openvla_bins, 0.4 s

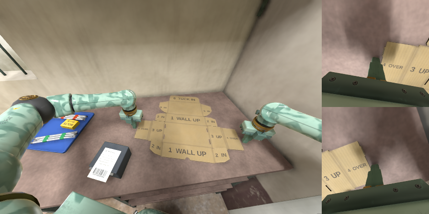R 437 173 556, 0 73 68, 97 18 -19, 0. L -154 113 632, 1 74 68, 99 10 -12, 0. Base. Head 15 43. Camera 1377, 0 -73 -68

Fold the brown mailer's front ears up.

129 124 129 129 112 114 0 135 131 128 129 129 128 0 128 128 128 128 128
